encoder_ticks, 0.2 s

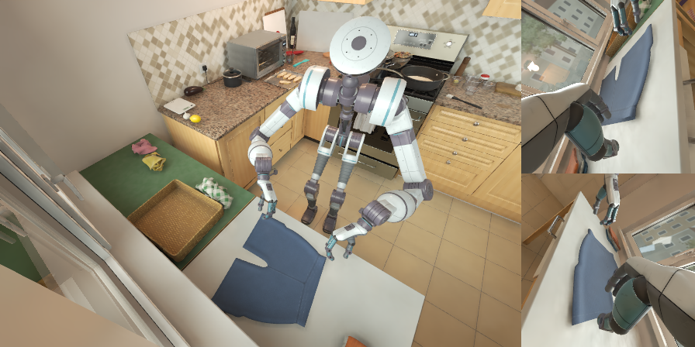R joints 36 39 -19 121 37 -56 -28, 681 -195 840, 50 -11 -86, 53 83 20, 50, tips 22 23 153, 30 93 154, 6 94 155. L joints 40 36 -17 114 42 -57 -35, 733 215 846, 50 11 -86, -53 82 -20, 50, tips 22 -23 153, 30 -93 154, 6 -94 155. Torso joints 450. Base. Camera 1301 172 1859, -60 -36 -71, -48 88 -4
2457,2490,1829,3426,2473,1410,1727,50,22,23,153,30,93,154,6,94,155,2508,2455,1854,3345,2521,1399,1653,50,22,-23,153,30,-93,154,6,-94,155,450,0,0,2048

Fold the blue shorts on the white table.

2454,2526,1806,3420,2522,1469,1646,52,22,21,153,30,94,154,5,95,155,2521,2466,1818,3334,2556,1438,1573,52,22,-21,153,30,-94,154,6,-94,155,450,0,0,2048
